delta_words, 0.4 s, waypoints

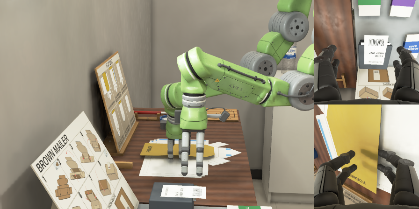R 69 586 1741, 5 88 48, -9 48 -87, 49, tips 18 -32 147, 18 32 147, -18 33 147, -18 -31 147. L 94 467 1294, 0 100 0, -10 0 -99, 126, tips 18 74 147, 18 -74 147, -18 -74 147, -18 74 147. Base. Camera 617, 0 24 97, 100 0 0

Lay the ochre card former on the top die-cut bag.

R up 2 near 1 tipnear 7 open 6t500497500i500503500m500502500r500496500 L right 0 tipaway 0t500500500r500500500 B500499500
